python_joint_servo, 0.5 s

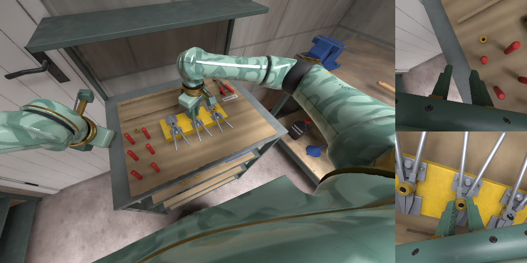R joints 85 34 -81 101 116 -114 -110, 494 -141 72, 0 0 -100, -55 84 0, 18. L joints 109 44 -108 131 85 -94 85, 473 168 121, 50 3 -87, -51 -80 -32, 30. Torso joints 279. Base. Camera 156 -25 482, 52 -20 -83, -36 -93 0
right.servo_j([1.483, 0.590, -1.411, 1.757, 2.019, -1.989, -1.922])
right.gripper.move(0.018)
left.servo_j([1.906, 0.773, -1.887, 2.295, 1.482, -1.643, 1.476])
left.gripper.move(0.030)
torso.move(0.279)
base.move(0.000, 0.000, 0.000)

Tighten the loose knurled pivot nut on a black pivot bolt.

right.servo_j([1.533, 0.594, -1.480, 1.757, 2.012, -1.922, -1.481])
right.gripper.move(0.010)
left.servo_j([1.905, 0.773, -1.886, 2.294, 1.482, -1.643, 1.475])
